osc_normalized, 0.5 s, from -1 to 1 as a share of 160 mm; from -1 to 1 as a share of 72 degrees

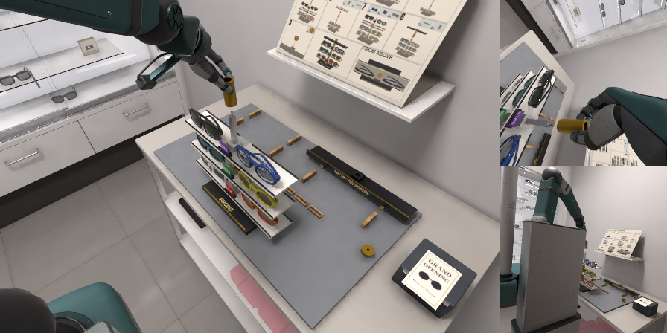R 269 -474 401, -26 -48 -84, 88 -48 0, 19, tips 15 29 124, 21 64 126, 3 63 125. Base. Camera -179 -157 712, 54 -45 -71, -66 -75 -3

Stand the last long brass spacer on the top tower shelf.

[-0.007, -0.007, -0.171, 0.030, -0.021, -0.032, 0.91, 0.000, 0.000, 0.000, 0.000, 0.000, 0.000, 0.000, 0.000, 0.000, 0.000, 0.000, 0.000]
